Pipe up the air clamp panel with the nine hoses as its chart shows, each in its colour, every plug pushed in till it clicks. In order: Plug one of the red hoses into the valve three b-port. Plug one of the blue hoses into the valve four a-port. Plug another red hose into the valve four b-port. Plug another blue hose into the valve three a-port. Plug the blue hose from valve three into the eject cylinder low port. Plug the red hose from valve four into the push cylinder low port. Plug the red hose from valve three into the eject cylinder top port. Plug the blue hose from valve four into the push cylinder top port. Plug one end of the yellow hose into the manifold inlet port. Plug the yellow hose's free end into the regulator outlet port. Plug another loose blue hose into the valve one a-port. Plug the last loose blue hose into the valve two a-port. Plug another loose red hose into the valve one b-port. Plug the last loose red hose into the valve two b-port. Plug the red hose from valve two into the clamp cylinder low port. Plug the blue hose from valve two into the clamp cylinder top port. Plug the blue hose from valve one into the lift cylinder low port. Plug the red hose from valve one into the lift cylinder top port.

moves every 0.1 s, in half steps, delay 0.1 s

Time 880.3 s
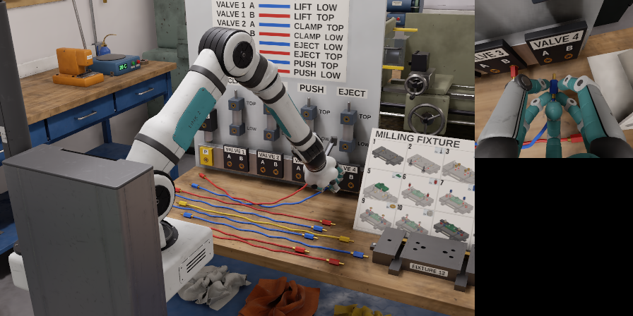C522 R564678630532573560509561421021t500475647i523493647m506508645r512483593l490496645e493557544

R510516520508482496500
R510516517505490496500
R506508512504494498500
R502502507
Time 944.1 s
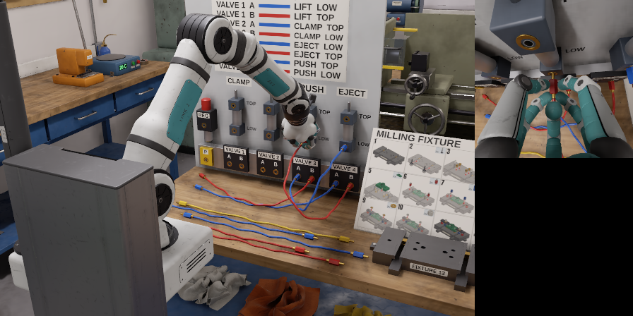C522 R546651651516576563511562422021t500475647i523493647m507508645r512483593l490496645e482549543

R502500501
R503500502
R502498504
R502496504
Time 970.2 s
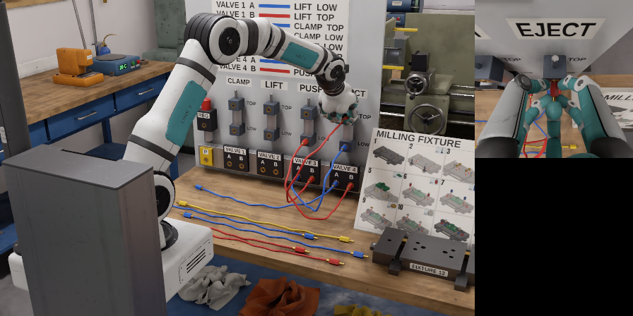C522 R575628640529578555523551417023t500476646i523493647m504512645r512483593l489499644e487548538

R496500492m492489492l510504494
Rm491491492l509506494
hold
hold
Rl508507494
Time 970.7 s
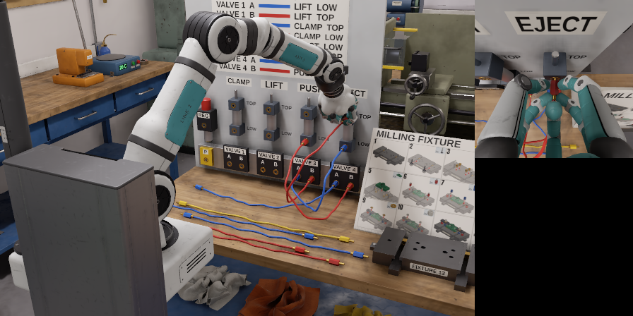C522 R574628639529578556523551417022t500476646i523493647m506510645r512483593l490497644e486547537

Rm503504499l494498500
Rm505507500l492497500
hold
Rl494498501
Rm500498502l500500502
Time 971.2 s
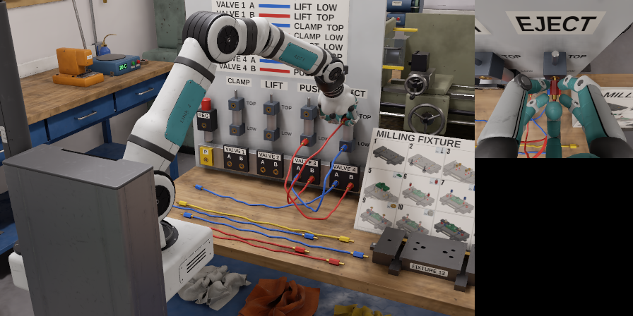C522 R574628639529578556523551417027t500476646i523493647m510516645r512483593l484495644e486547537

Rm498496501l503501502
Rm498495501l504502501
Rl503501501
hold
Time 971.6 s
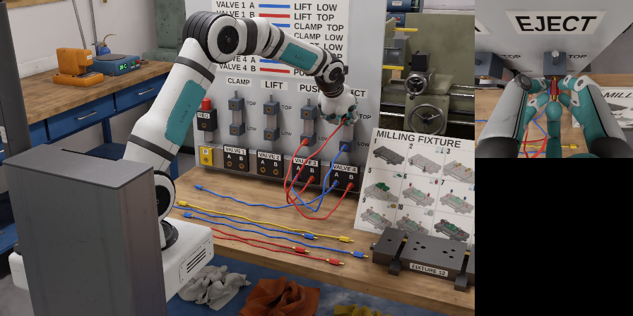C522 R574628639529578556523551417025t500476646i523493647m509513646r512483593l485495646e486547537

hold
R496500495m499498500
R496502492
Rm498498500
R499498494m499500500
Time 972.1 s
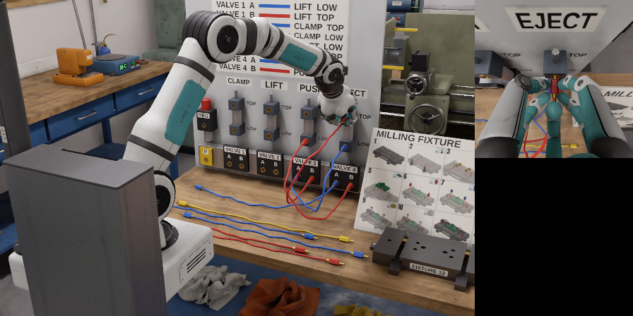C522 R574629638529578556523551417024t500476646i523493647m508511647r512483593l486495647e486547536

Rm500501500
hold
Rt500502500i498500500m494491496l510503497
Rl511503496
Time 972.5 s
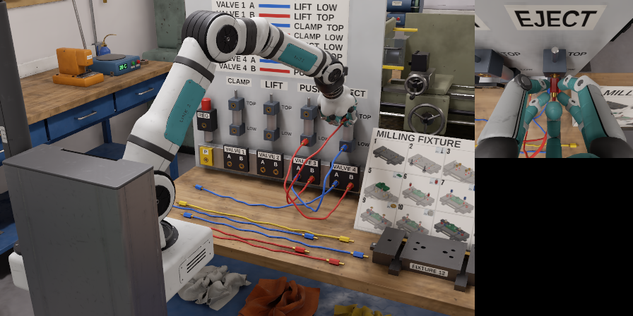C522 R574629638529578556523551417023t500476646i523493647m508511647r512483593l486495647e486547536

Rm493490495l510503496
Rm492489494l512505494
Rm492490493l513506493
hold
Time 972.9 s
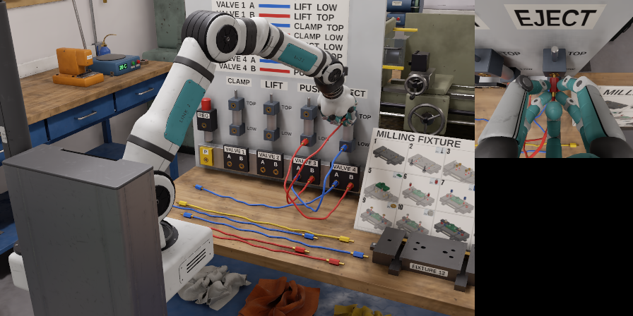C522 R574629637529578556523551417020t500478646i521493647m506508647r512483593l490496647e486547536

hold
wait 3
R502494504
R504490508
R506488512
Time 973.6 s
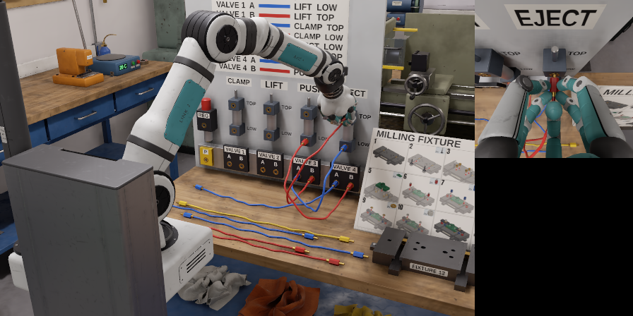C522 R574629637529578556523551417020t500478646i521493647m506508647r512483593l490496647e486547536

R508488516
R508490516
R508492516
R508494516
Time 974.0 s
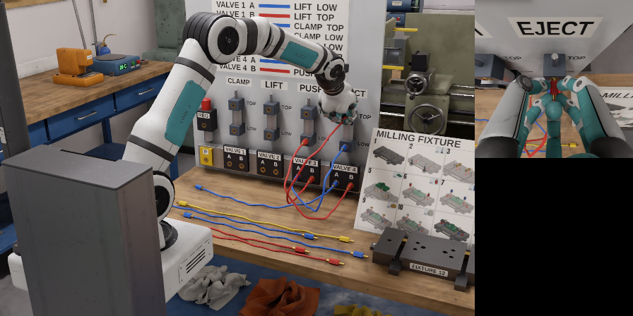C522 R575627639529578555523550417021t500478646i521493647m504512648r512483593l489500647e486548537

hold
R508496513
hold
hold
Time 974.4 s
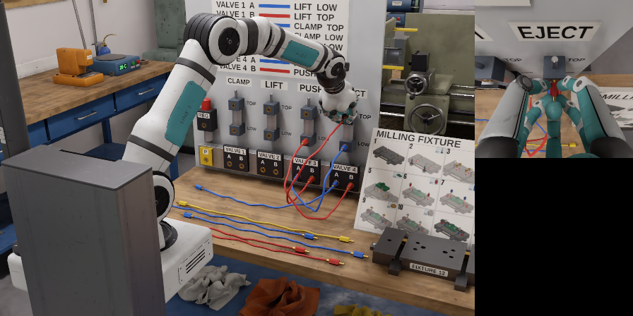C522 R575626639529579555523550417022t500478646i521493647m502514648r512483593l487502647e487548538

hold
R505500514
R502502514
R502500514
R503496512
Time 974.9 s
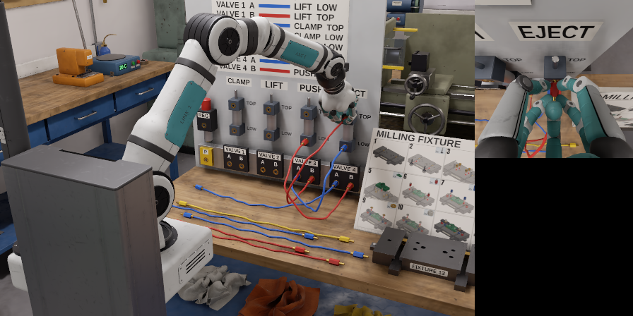C522 R575627640529578555523550417023t500478646i521493647m502514648r512483593l488502647e487548538

R507496510
R509496509
R510496510
R510500510
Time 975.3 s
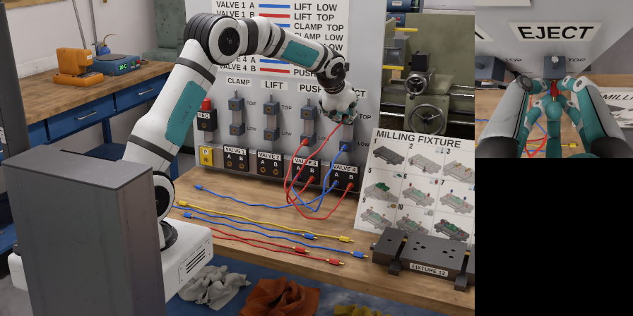C522 R575626640529579555523550417023t500478646i521493647m502514648r512483593l487502647e487548538

R507502510
R506504512
R503502512
hold
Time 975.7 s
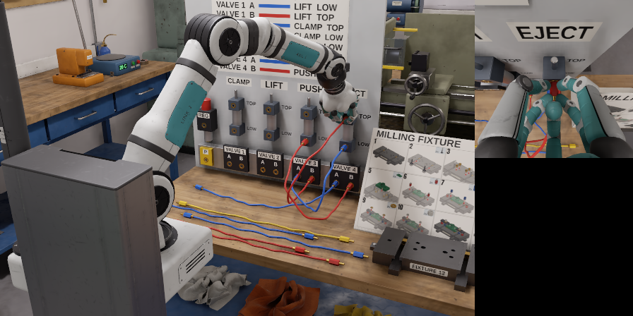C522 R575627640529578555523550417022t500478646i521493647m504513648r512483593l489501647e487549538

R501496508
R501494508
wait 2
R500498500
R495500494
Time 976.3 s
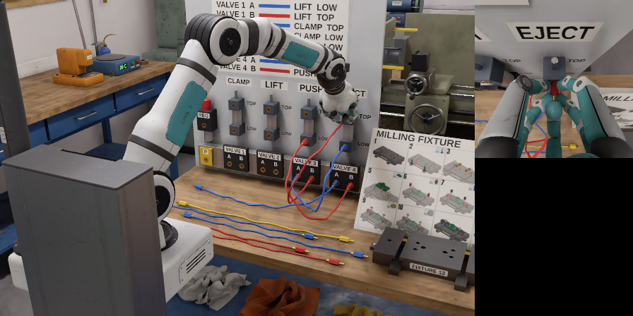C522 R575627640529578555523550417022t500478646i521493647m504513648r512483593l489501647e487549538

R494502491
R494502488m492488492l512504493
Rl509506494
Rm490492493
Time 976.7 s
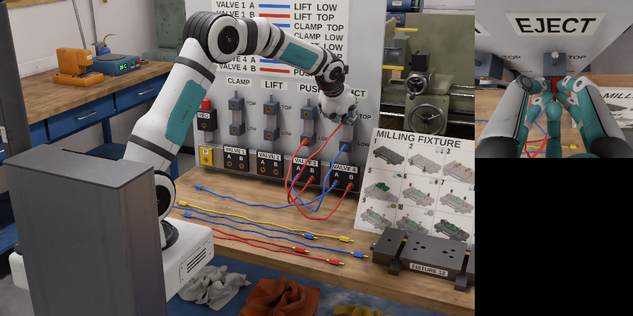C522 R574628639529578556523551417020t500478646i521493647m508508647r512483593l493496646e486547537

Rl508508494
hold
Rt500498500i502500500m502502500l495498500
Rm503504500l492497501
Rm504505500
Rm502504500l495498501
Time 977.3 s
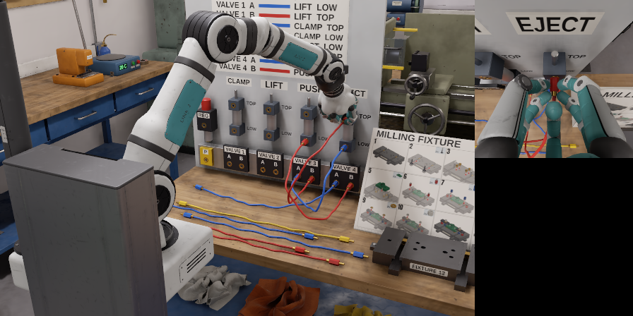C522 R574628638529578556523551417023t500476646i523493647m510510647r512483593l488494647e486547536

Rm499501500l499501500
Rl501502500
Rm498499500
hold
hold
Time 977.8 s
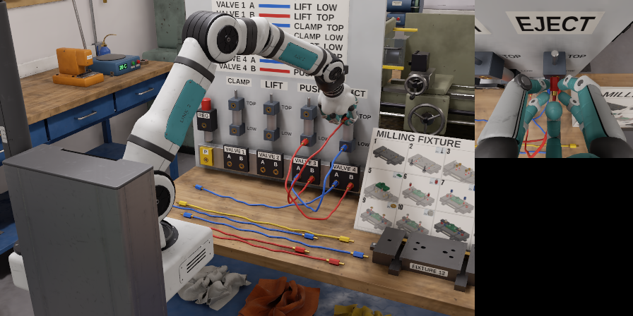C522 R574628638529578556523551417024t500476646i523493647m509512647r512483593l486495647e486547536

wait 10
R496490495
R495480489
R491466481
R482464477500498500500
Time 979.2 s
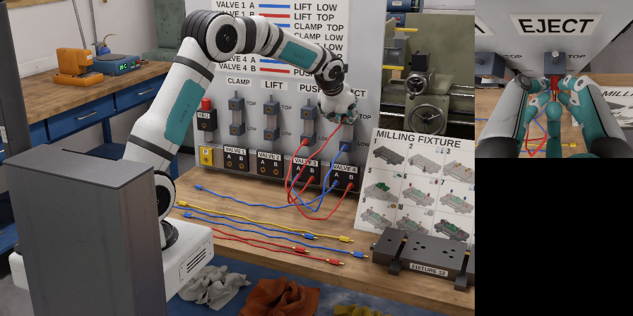C522 R574626638529578556523551417024t500476646i523493647m509512647r512483593l486495647e485546536

R453488483496484502500
R422524495492468504500
R403548511491458506500
R395556522492454507500
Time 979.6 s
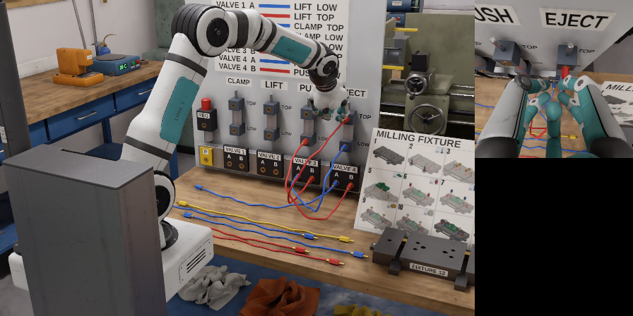C522 R564625635522579557532549419024t500476646i523493647m509512647r512483593l486495647e481542532

R394558526495454506500
R394558526498454506500
R394558526501454506500
R396560530502454507500
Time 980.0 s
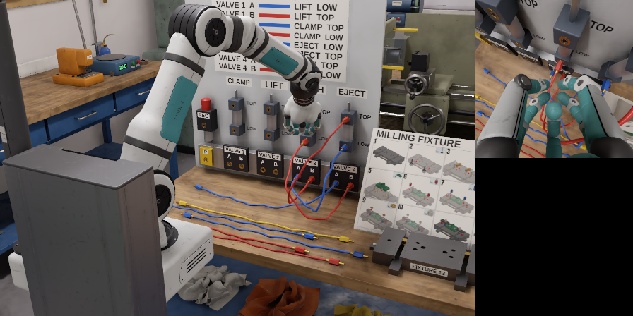C522 R541637640500582557556547432024t500476646i523493647m509511647r512483593l486495647e479543535

R398560532502454507500
R398562532505456506500
R398564532510456507500
R399566530510458507500
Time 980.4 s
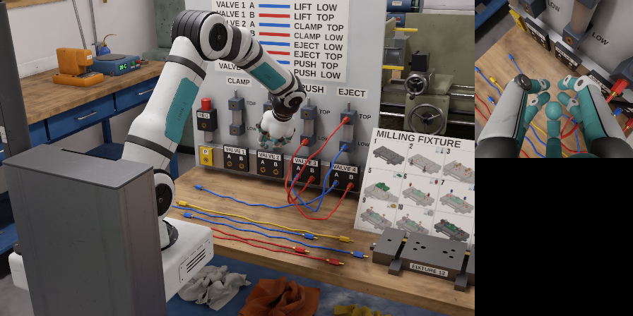C522 R518651647478581555573551454024t500476646i523493647m509511647r512483593l486495647e480547543

R402566530512458507500
R402568532514460508500
R405572532517462507500
R409574530518462506500
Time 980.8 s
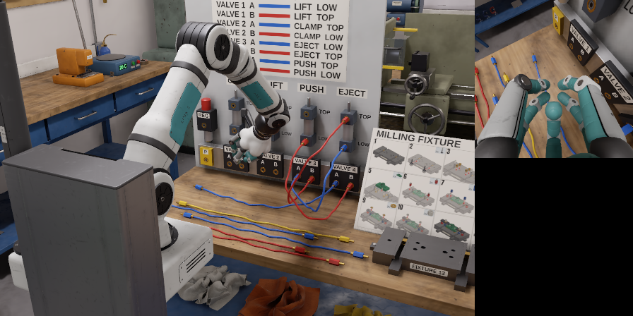C522 R496665654457575551580557483024t500476646i523493647m509512647r512483593l486495647e480556553

R419572525518466506500
R432568522518472506500
R455558514512482507500
R476542505506492505500
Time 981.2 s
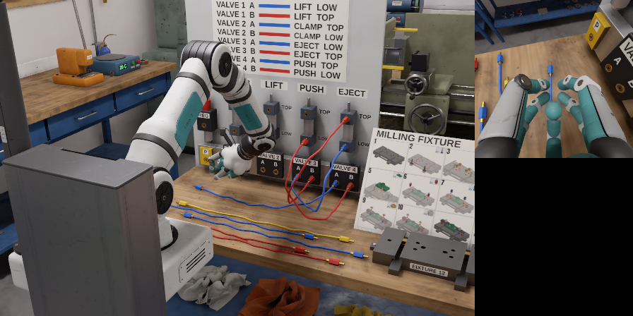C522 R478681660442567547579561510024t500476646i523493647m509512647r512483593l486495647e481568565

R493520500
hold
R500498497500500500500
R500498497
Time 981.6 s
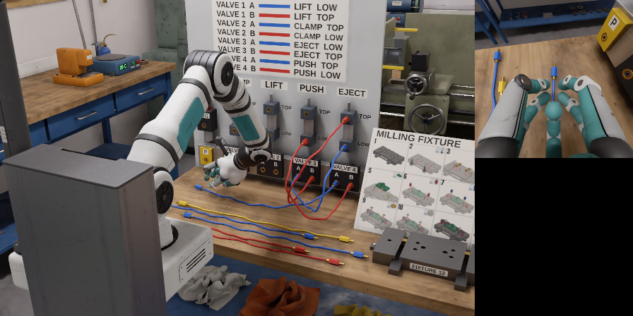C522 R475687661439564547577562515024t500476646i523493647m509512647r512483593l486495647e481573568

R498500499
R483508510500502500500
R467516521500504500500
R460520528500506500500
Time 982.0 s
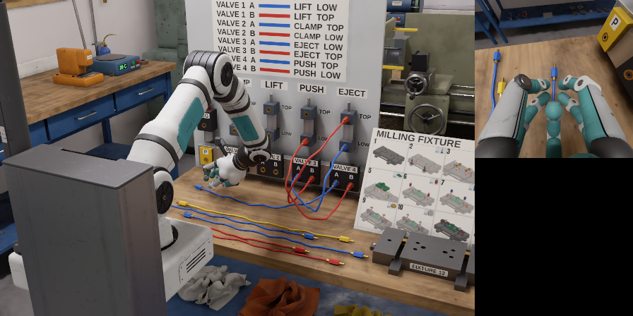C522 R473687662439564547577562515024t500476646i523493647m509512647r512483593l486495647e480574569

R462518529500506500500
R470520520
R483522510
R495518504
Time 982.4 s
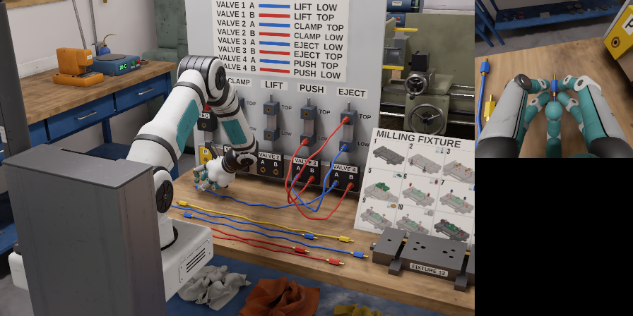C522 R465692668441564548577562512024t500476646i523493647m509512647r512483593l486495647e476577573

R500512500
Rm499500500l500501500
Rm499502500l499503499
Rm498504500l498505499
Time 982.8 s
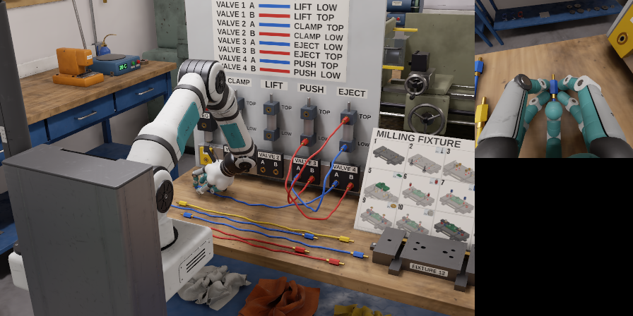C522 R464695669441564549577562512023t500476646i523493647m509510646r512483593l487494646e476579574

Rm497505500l497507499
Rm491494497l509508496
Rm488489490l514508490
Rl515507490
hold
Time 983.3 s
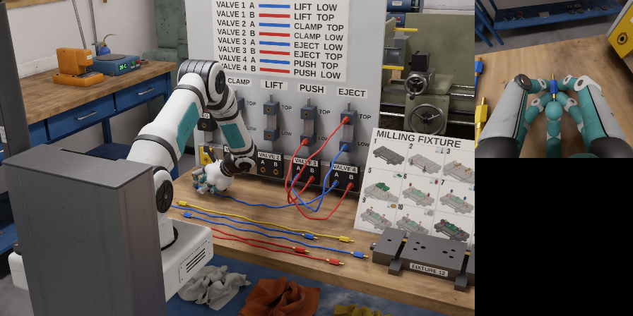C522 R464695669441564549577562512021t500476646i523493647m507508645r512483593l490497645e476579574

Rm489492492
hold
hold
hold
hold
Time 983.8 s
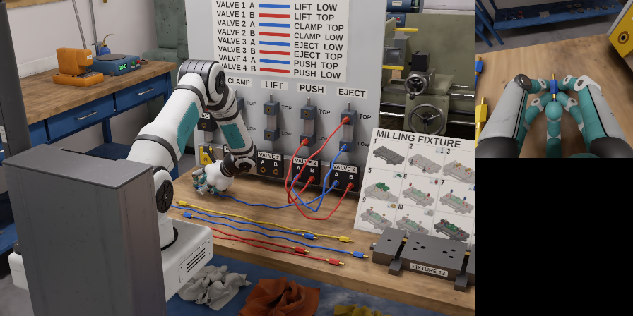C522 R464695669441564549577562512022t500476646i523493647m507508645r512483593l491497644e476580574

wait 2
R500496497
R500494497
hold
R501492498
R501490498
R501484498
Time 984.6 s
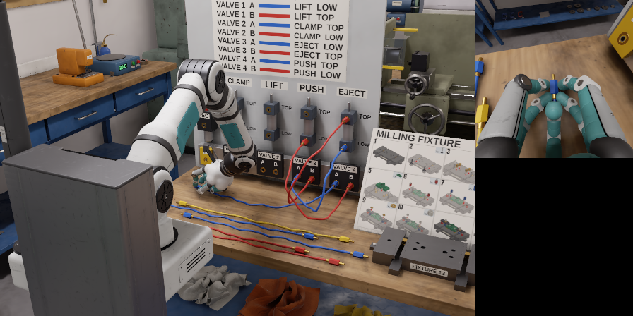C522 R464695669441564549577562512022t500476646i523493647m507508645r512483593l491497644e476579574

R500478497
R500472497
R501470496
R502478497
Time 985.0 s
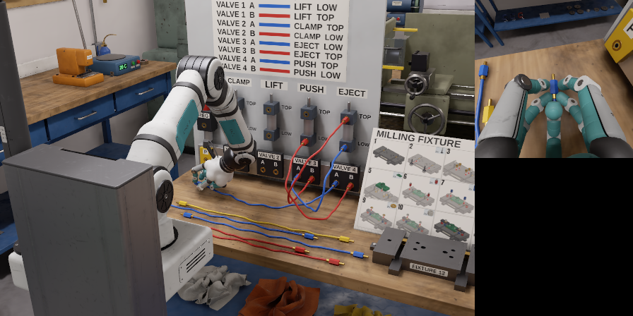C522 R464691669441564549577562512022t500476646i523493647m507508645r512483593l491497644e476576573

hold
hold
hold
hold
R503478492503502500500
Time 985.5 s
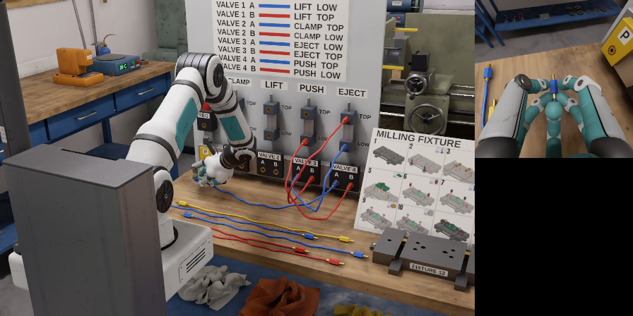C522 R464688669441564549577562512022t500476646i523493647m507508645r512483593l491497644e475575572

R507454488
R514428481502506497500
R521414475500508497500
R530406472497512498500
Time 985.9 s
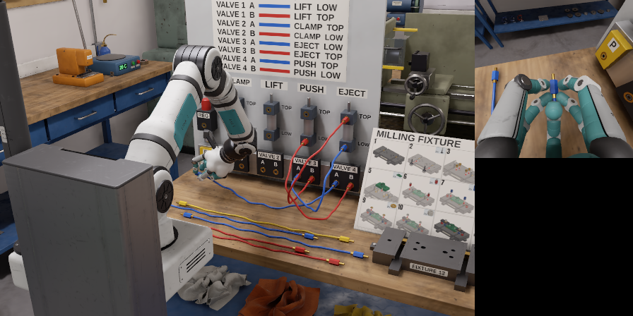C522 R466680667443564551578561511022t500476646i523493647m507508645r512483593l491497644e475568568

R536408472495516496500
R542412469492520497500
R548416468490522497500
R554422467490526497500
